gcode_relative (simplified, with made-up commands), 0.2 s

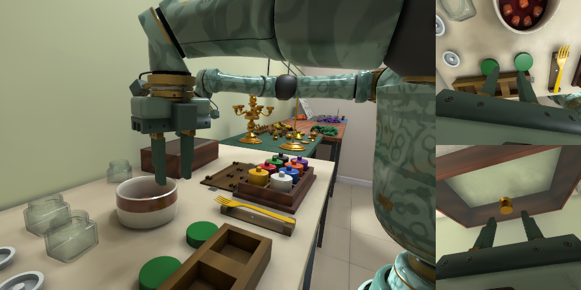R 741 -206 124, 48 -13 -87, 27 96 0, 48. L 602 245 136, 0 0 -100, -66 -75 0, 34. Base. Camera 473 568 265, 17 -96 -22, -98 -18 3

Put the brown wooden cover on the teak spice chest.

T1 G91 G1 X-1.7 Y-0.1 Z-16.2
